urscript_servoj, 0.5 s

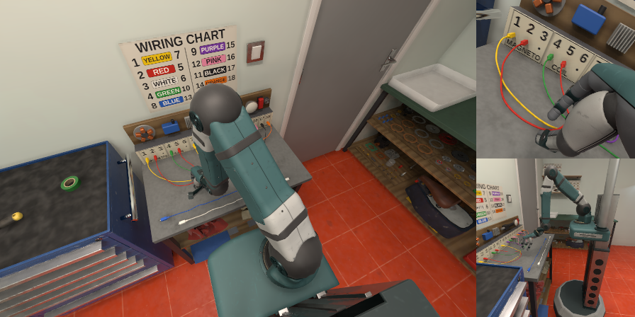R joints -22 42 136 -49 23, 482 201 72, 16 31 -94, 98 7 19, 8, tips 15 30 125, 15 63 125, 7 43 74. Torso joints 705. Base. Camera 10 150 828, 57 -19 -80, -32 -95 0
servoj([-0.3876, 0.7349, 2.3791, -0.8536, 0.3954])
rq_move(233)
set_thumb([0.015, 0.030, 0.125])
set_index([0.015, 0.063, 0.125])
set_middle([0.007, 0.043, 0.074])
set_torso([0.705])
set_base([0.000, 0.000, 0.0000])

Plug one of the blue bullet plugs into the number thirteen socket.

servoj([-0.6604, 0.9026, 2.3690, -1.0508, 0.9363])
rq_move(234)
set_middle([0.006, 0.043, 0.074])
